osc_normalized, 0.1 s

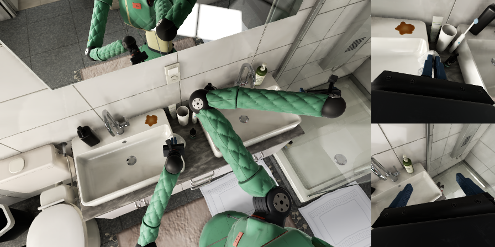R 71 -754 1196, 9 -79 -60, -91 -30 27, 110. L 630 -377 883, 40 -72 -57, -88 -48 0, 7. Camera 369 -19 2028, 19 -38 -91, -91 -40 -2

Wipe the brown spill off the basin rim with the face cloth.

[0.002, 0.000, -0.002, 0.000, 0.000, 0.000, -1.00, 0.089, 0.004, 0.003, -0.010, 0.007, 0.017, 0.86]
